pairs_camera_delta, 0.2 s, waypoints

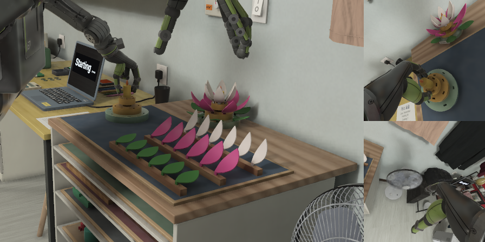R 27 -108 711, -3 96 29, 100 1 8, 96, tips 15 -12 123, 21 106 124, 4 106 125, -13 107 122, -28 104 102. L -188 -107 1632, -5 96 29, -75 15 -65, 39, tips 15 -21 124, 24 -74 125, 6 -75 125, -10 -40 62, -22 -39 55. Base. Camera 493, 4 -95 -29

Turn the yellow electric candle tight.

R: position x=+1 y=+1 z=+0 | L: position x=+1 y=-3 z=+0 rotation rx=+1.6 ry=-25.3 rz=-7.7 grip=-2 thumb thumb_x=+0 thumb_y=+0 thumb_z=+0 index index_x=+0 index_y=+1 index_z=+0 middle middle_x=+0 middle_y=+2 middle_z=+0 ring ring_x=+0 ring_y=+0 ring_z=+1 little little_x=+0 little_y=+0 little_z=+3 | base forward=+0 left=+0 turn_left=+0.0
